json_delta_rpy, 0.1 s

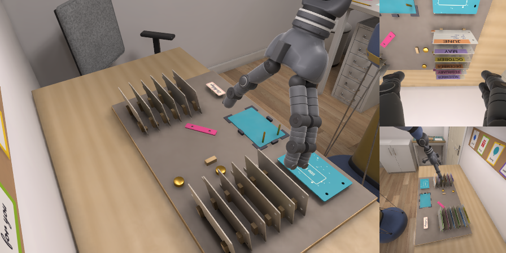R 862 46 216, 44 3 -90, 4 100 5, 152, tips 0 -99 172, 15 97 174, -15 97 174. Base. Camera 1160 328 571, -35 -66 -67, -87 50 -3

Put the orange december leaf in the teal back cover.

{"arm": {"position": {"x": 14.8, "y": 9.3, "z": -12.7}, "rotation": {"roll": 0.3, "pitch": -2.3, "yaw": -0.2}}}
